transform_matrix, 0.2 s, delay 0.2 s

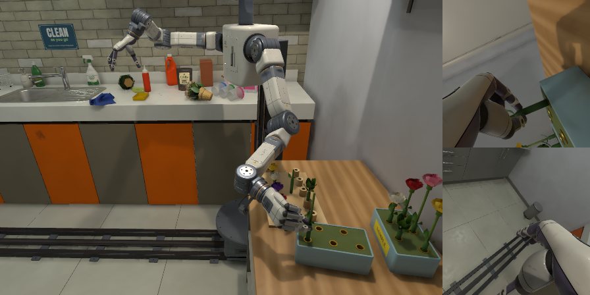R 617 -96 440, 0 0 -100, 100 0 0, 96, tips 15 -12 123, 21 106 124, 4 106 125, -13 107 122, -28 104 102. L 270 820 125, -81 52 -29, -53 -85 -4, 0, tips 16 -36 124, 17 -57 126, 6 -45 63, -10 -43 56, -22 -42 51. Camera 708 1281 670, -33 -83 -45, -92 38 -2
right matrix: 0.000 1.000 0.000 0.617 1.000 0.000 0.000 -0.096 0.000 0.000 -1.000 0.440; gripper: 0.096; thumb: 0.015 -0.012 0.123; index: 0.021 0.106 0.124; middle: 0.004 0.106 0.125; ring: -0.013 0.107 0.122; little: -0.028 0.104 0.102
left matrix: 0.260 -0.531 -0.806 0.270 -0.122 -0.847 0.518 0.820 -0.958 -0.036 -0.286 0.125; gripper: 0.000; thumb: 0.016 -0.036 0.124; index: 0.017 -0.057 0.126; middle: 0.006 -0.045 0.063; ring: -0.010 -0.043 0.056; little: -0.022 -0.042 0.051

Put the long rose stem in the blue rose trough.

right matrix: 0.001 1.000 0.000 0.617 1.000 -0.001 0.000 -0.096 0.000 0.000 -1.000 0.440
left matrix: 0.261 -0.531 -0.806 0.270 -0.122 -0.847 0.518 0.820 -0.958 -0.036 -0.286 0.115; thumb: 0.018 -0.047 0.120; index: 0.018 -0.045 0.121; ring: -0.011 -0.042 0.056; little: -0.021 -0.042 0.051
